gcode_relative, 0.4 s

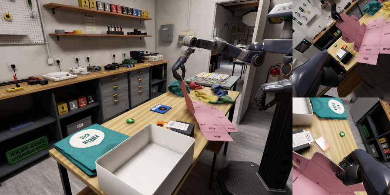R 632 41 1090, -31 -5 -95, 94 16 -31, 0, tips 16 39 124, 21 52 125, 4 51 125, -12 50 122, -27 50 109. L 336 446 1072, 13 -11 -98, -76 62 -17, 0, tips 14 -42 123, 22 -51 126, 4 -50 125, -12 -51 122, -27 -53 110. Base. Camera 747 1115 1336, 10 -94 -33, -99 -10 -1

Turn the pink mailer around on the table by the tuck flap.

T1 G91 G1 X3.6 Y-7.9 Z-4.8 A0.1 B0.0 C-2.1 S0.4
T2 G91 G1 X0.0 Y0.0 Z0.0 A0.0 B0.0 C0.0 S0.5
T2 M100 (thumb) 0.5 -0.9 0.2
